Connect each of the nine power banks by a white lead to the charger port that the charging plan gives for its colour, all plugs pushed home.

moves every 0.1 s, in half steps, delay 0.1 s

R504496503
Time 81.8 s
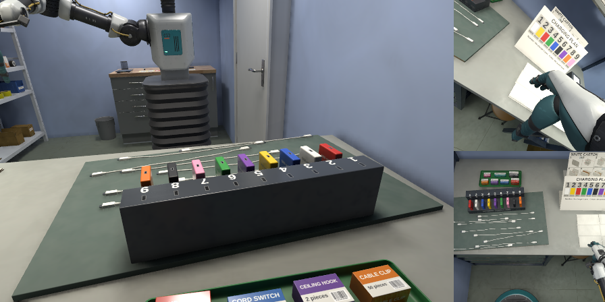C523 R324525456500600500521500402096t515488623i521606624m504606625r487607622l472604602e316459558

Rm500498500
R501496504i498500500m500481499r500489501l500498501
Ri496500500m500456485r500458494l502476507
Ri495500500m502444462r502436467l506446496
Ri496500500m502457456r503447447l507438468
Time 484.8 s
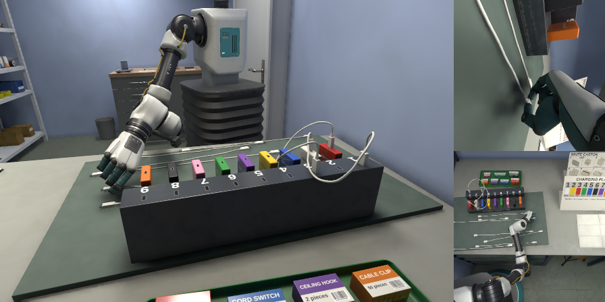C523 R425580389438575477530496405001t518535607i519557608m507545563r490543556l478542551e427560498

R512456500501500494500
R535452498502502480500
R560466497505506464500
R582470497506506454500
R592472497509504451500
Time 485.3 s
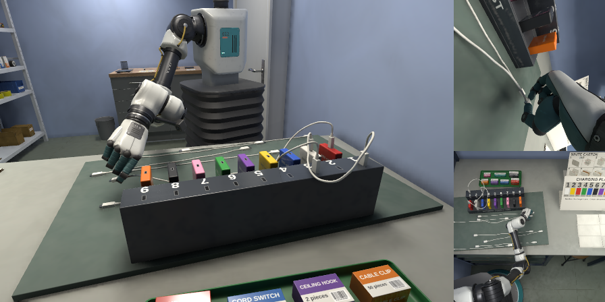C523 R436573388455587481526492404001t518535607i519557608m507545563r490543556l478541551e430558492

R600466500510502449500
R599462502512500449500
R599454506511498453500
R598450508512496456500
R595446512514496458500
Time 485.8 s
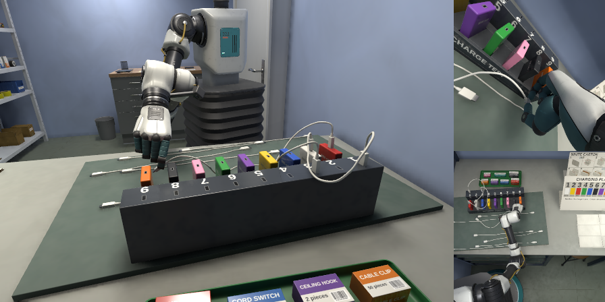C523 R462564389494599490523491403001t518535607i519557608m507545563r490543556l478541551e439555485

R595442516514494460500
R592440521513490464500
R589438523515488464500
R588438519515488464500
R588442510516486460500
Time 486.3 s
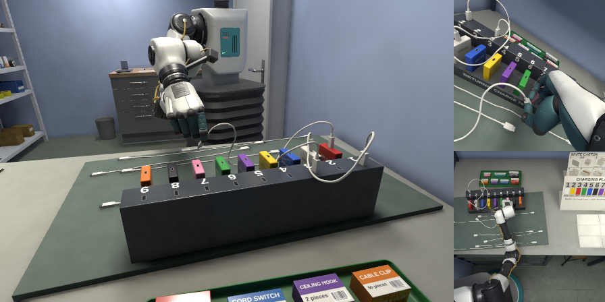C523 R487550393527596503528495404001t518535607i519557608m507545563r490543556l478541551e448550478

R585458493516488456500
R578472476517490452500
R568482464517494450500
R559488458517498452500
R542502463513502462500
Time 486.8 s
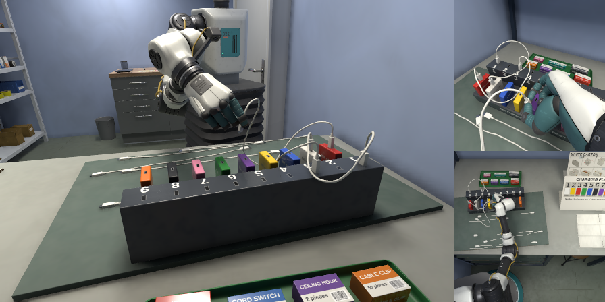C523 R507542387561577519534497406001t518535607i519557608m507545563r490543556l478541551e453543471

R528516473507502475500
R514524482503502486500
R506520491
R502512498
R500504502
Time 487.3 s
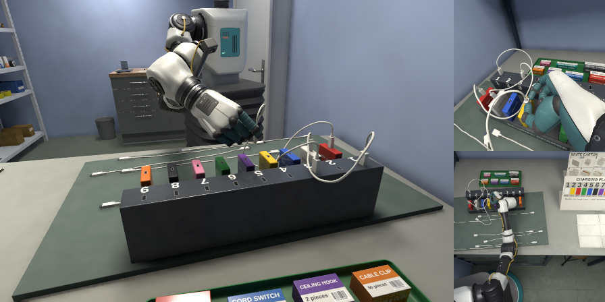C523 R511547383570568522533496406001t518535607i519557608m507545563r490543556l478541551e454542470

hold
hold
hold
R512500500498504498500
R525504497499506496500
R536510494499508494500
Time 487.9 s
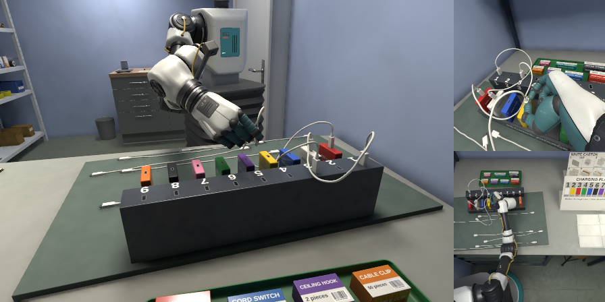C523 R513548382572567520531495405001t518535607i519557608m507545563r490543556l478541551e455543471

R534512494500508492500
R523512498499506494500
R510510502498504498500
R502506502
R502504502
